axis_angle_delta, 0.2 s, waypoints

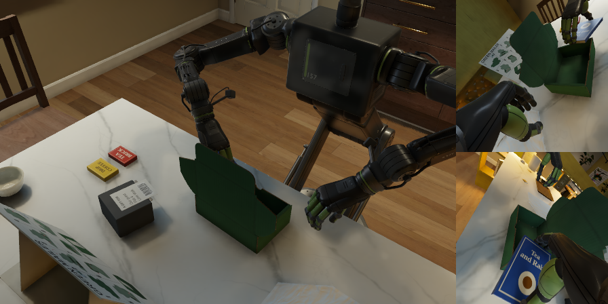R 454 -129 857, 3 7 -100, 40 91 7, 96, tips 15 -26 115, 21 113 120, 4 112 124, -13 113 119, -28 104 102. L 506 236 920, 9 -10 -99, -66 74 -13, 31, tips 15 -24 125, 21 -70 125, 4 -69 125, -12 -71 121, -27 -73 109. Base. Camera 1212 499 1713, -61 -48 -64, -62 78 1

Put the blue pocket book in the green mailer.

right position: 1.3 4.2 0.0; rotation: 0.03 -0.03 1.00 9.0; thumb: -0.2 0.3 0.1; index: 0.0 -0.6 0.2; middle: 0.0 -1.0 0.2; ring: 0.0 -0.6 0.2; little: 0.0 0.0 0.0
left position: 0.0 -0.1 0.0; gripper: 3.1; thumb: 0.0 0.0 0.0; index: 0.0 0.0 0.0; middle: 0.0 0.0 0.0; ring: 0.0 0.0 0.0; little: 0.0 0.0 0.0
base: 0.0 0.0 0.0
